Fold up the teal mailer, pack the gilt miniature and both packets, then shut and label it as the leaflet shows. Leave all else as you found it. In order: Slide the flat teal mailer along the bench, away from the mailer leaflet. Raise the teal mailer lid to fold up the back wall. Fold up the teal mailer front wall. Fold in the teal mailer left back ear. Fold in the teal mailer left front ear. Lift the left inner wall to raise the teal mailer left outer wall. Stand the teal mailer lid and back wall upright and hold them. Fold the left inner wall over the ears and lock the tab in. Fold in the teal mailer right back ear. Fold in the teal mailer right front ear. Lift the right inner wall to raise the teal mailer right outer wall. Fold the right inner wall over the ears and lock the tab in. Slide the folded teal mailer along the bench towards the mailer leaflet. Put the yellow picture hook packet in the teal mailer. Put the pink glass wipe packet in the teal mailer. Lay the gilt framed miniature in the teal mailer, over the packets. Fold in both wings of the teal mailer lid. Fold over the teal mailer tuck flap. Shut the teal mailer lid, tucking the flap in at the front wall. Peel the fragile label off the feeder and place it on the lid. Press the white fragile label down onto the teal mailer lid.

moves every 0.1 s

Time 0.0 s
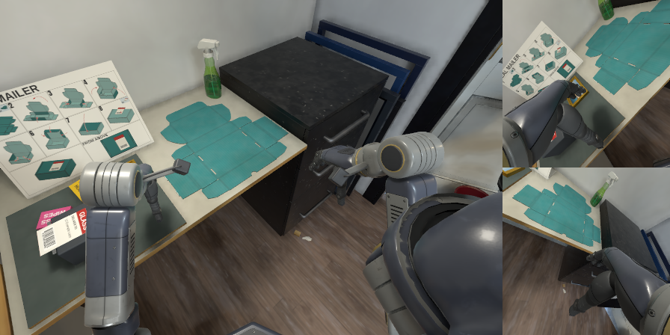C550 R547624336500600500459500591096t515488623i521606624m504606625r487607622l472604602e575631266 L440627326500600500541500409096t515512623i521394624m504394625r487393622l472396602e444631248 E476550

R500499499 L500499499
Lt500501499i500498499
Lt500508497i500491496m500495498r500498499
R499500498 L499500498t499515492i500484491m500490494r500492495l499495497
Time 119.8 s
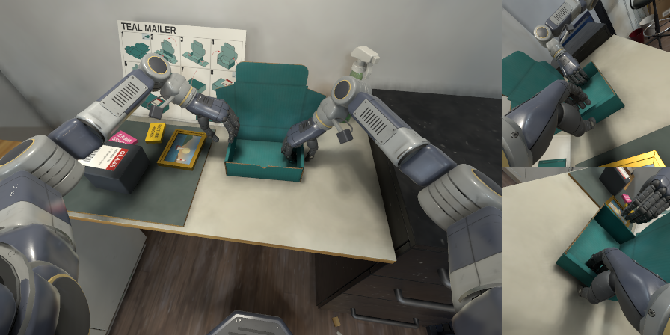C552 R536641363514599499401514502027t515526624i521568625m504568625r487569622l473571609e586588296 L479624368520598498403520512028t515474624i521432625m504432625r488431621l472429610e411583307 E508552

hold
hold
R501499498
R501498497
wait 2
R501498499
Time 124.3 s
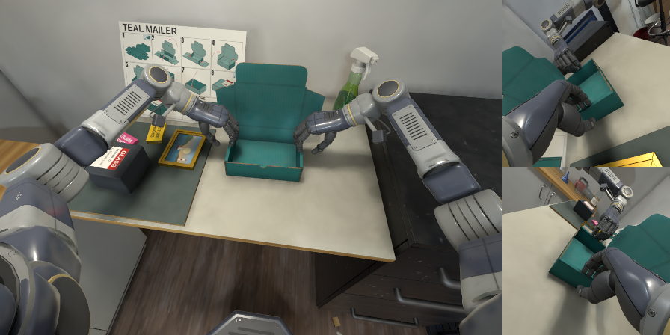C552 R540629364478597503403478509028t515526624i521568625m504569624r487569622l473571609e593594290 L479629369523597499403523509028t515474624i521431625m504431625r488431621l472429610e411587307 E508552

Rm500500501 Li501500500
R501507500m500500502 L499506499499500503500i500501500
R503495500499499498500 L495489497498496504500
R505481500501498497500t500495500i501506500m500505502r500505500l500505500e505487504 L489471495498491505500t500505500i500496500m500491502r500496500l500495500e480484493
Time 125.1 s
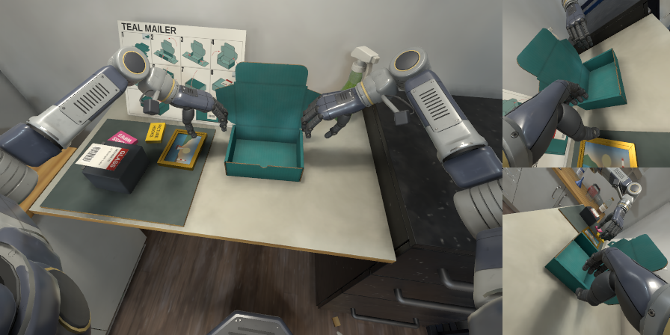C552 R546614364484598514401485491040t515520624i521575625m504575625r487575622l473576609e597586291 L468616368509600502406509466076t515498625i521406626m504409626r487410623l472406607e398578298 E508552

R513478505514487495500 L476494509498470507500i500484498m500480498l501490495
R513480506514487496500 L472496512498470506500t500510498i500491498m500488499r500488498l500494497
R511482505514487497500 L466497515499469503500r500494499l499496498
R509482506514486497500 L461497519499469502500e491486491
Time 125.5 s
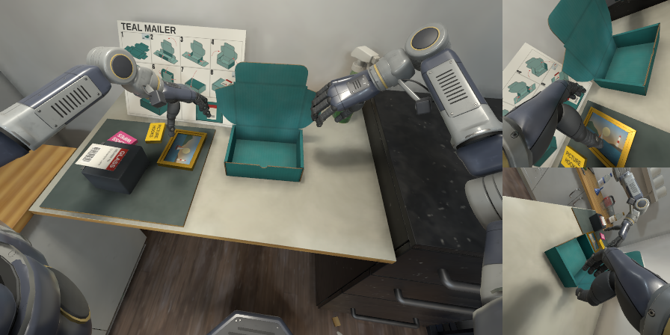C552 R550605367485593532405495470040t515520624i521575625m504575625r487575622l473576609e598580291 L454615374502600501431502427096t515512623i521394624m504393625r487394621l472397603e391570292 E508552

R507483508514486498500 L458498521499469501500e495484496
R505485510514486500500 L456499523500469500500e497486498
R504488511514486501500 L455500524500469500500e499487500
R503488513513486502500 L456501524500470501500
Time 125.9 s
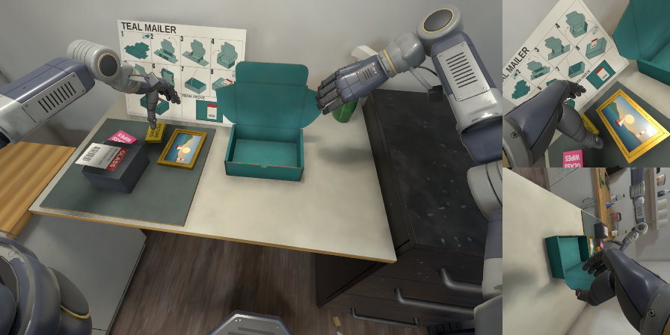C552 R552598373476585547414503450040t515520624i521575625m504575625r487575622l473576609e596575294 L434614385501600500472500404096t515512623i521394624m504393625r487393621l472395602e389563290 E508552

R502488514513486502500 L457506523500470501500
R501489514514485503500 L461514521500473500500
R500490514514485503500 L475531513500482500500e507511508
R500491513512487503500 L489541505500492501500e507516508
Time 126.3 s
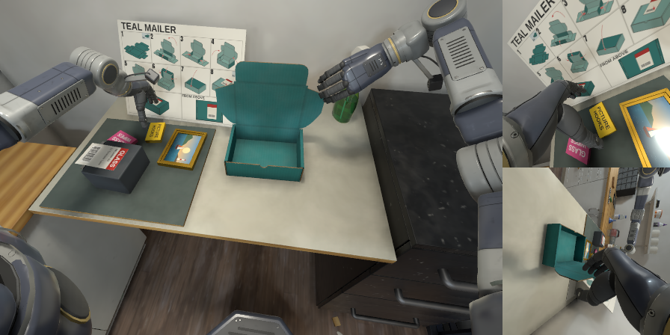C552 R552593381460573556427511433040t515520624i521575625m504575625r487575622l473576609e590570298 L420624392501600500504500400096t515513622i521394624m504393625r487393621l472395602e391564293 E508552

R501494507508492501500 L498529500500497501500
R501498501 L500511498
hold
R501499497
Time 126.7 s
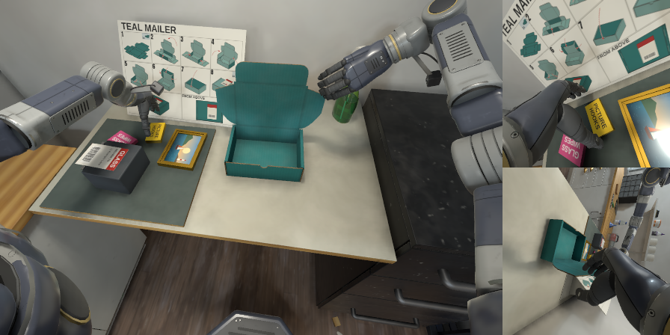C552 R552592382458570557430514430040t515520624i521575625m504575625r487575622l473576609e588567300 L420629392500600500506500400096t515513622i521394624m504393625r487393621l472395602e392567293 E508552

hold
L501499499
hold
R501500497 L501498499
hold
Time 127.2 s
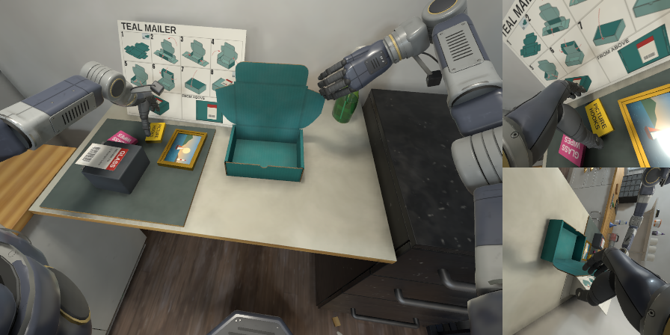C552 R552592382458570557430514430040t515520624i521575625m504575625r487575622l473576609e588567300 L420629392500600500506500400096t515513622i521394624m504393625r487393621l472395602e392567293 E508552

hold
hold
hold
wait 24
L501515499500501500500
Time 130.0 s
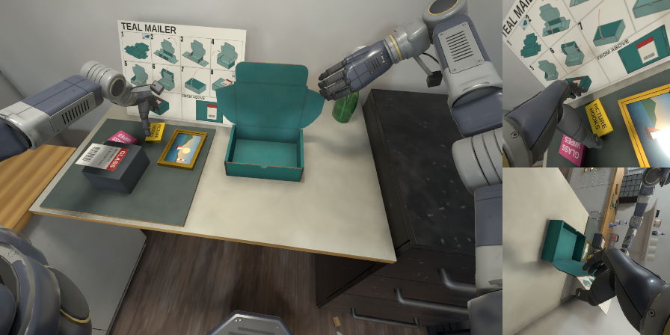C552 R552592382458570557429514431040t515520624i521575625m504575625r487575622l473576609e588567300 L420629393500600500506500400096t515513622i521394624m504393625r487393621l472395602e392567293 E508552

L501530499500502500500
L501530498
L500519499
L501508499
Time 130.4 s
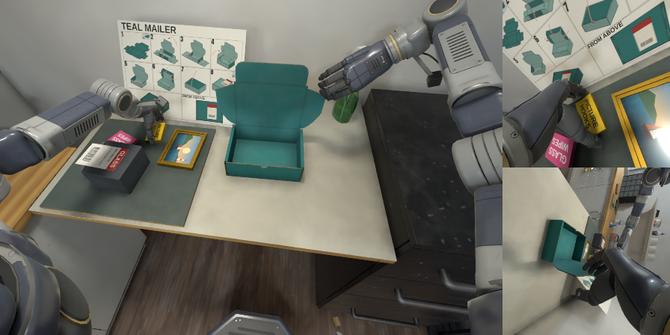C552 R552592382458570557429514431040t515520624i521575625m504575625r487575622l473576609e588567300 L420640392500600500504500400096t515513622i521394624m504393625r487393621l472395602e393574293 E508552

hold
L500499498
hold
hold
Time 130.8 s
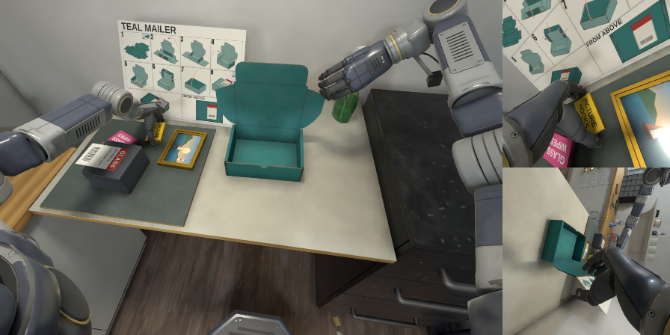C552 R552592382458570557429514431040t515520624i521575625m504575625r487575622l473576609e588567300 L420641393500600500504500400096t515513622i521394624m504393625r487393621l472395602e393575293 E508552

hold
Lt500487502i500505502m500507500r500506500l500505503
Lt500481502i500510502m500513500r500512500l501509505
Li500510501r500513500l501509505
Lt500501500i500512500m500512500r500513500l501509504
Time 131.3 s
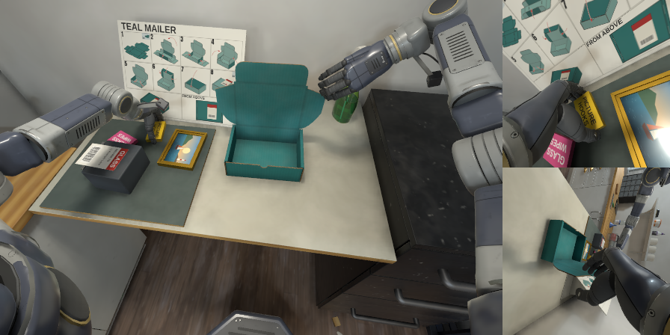C552 R552592382458570557429514431040t515520624i521575625m504575625r487575622l473576609e588567300 L420641393500600500504500400083t515499624i521402625m504401625r487403621l473405607e393575293 E508552

Lt500492501i500502501m500503500r500502500l500501501
Lt501477500i499506502m500505500r500502501
L501499497t501461497i499509502m501508500r500496500
Lt501466497i499516502m501510500r501505501
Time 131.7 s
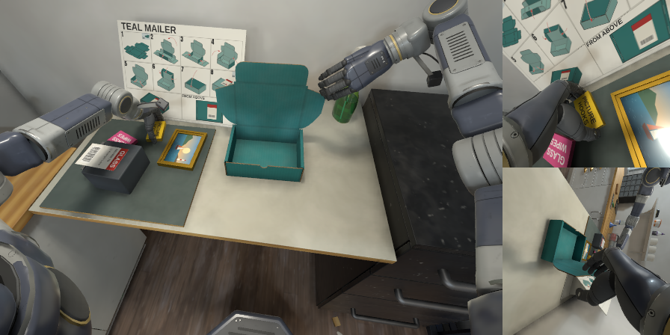C552 R552592382458570557430514431040t515520624i521575625m504575625r487575622l473576609e588567300 L420641393500600500504500400080t515495625i521401626m504400625r487401621l473406608e393575293 E508552

Li500519502m500512500l500499500
Li500520502m500513500
hold
hold
hold
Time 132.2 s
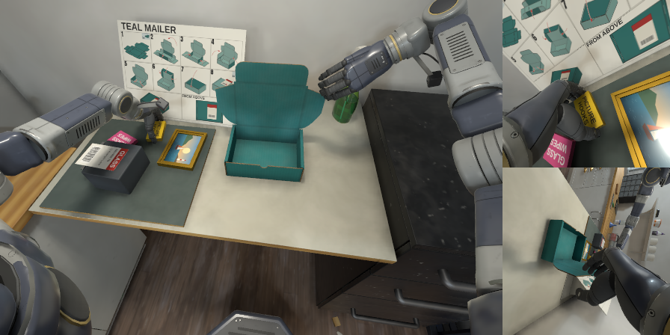C552 R552592382458570557430514430040t515520624i521575625m504575625r487575622l473576609e588567300 L420641393500600500504500400079t515495625i521402626m504401625r488402621l473406607e393575293 E508552

L501478498e499486502
L501456498e497475502
L502446497e497473501
L507450495t500468496m500510500e498478499
